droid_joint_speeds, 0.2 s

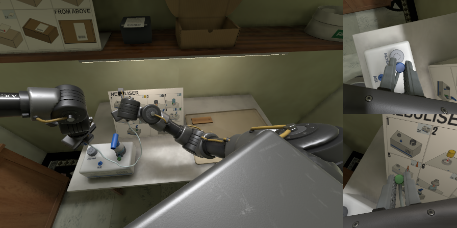R joints 32 4 -35 103 -19 -88 49, 623 -56 234, 69 9 -71, 13 -99 -1, 15. L joints 103 5 -123 102 -74 -12 -136, 553 143 232, 34 26 -90, 61 -79 0, 15. Torso joints 860. Base. Head -31 50. Camera 116 -40 751, 55 -33 -77, -51 -86 0

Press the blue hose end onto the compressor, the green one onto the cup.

[-0.01, 0.00, 0.01, 0.00, 0.00, 0.00, -0.01, 0.92, 0.00, -0.01, 0.00, 0.00, 0.00, 0.00, 0.00, 0.92, 0.000, 0.000, 0.000, 0.00, 0.00, 0.00]
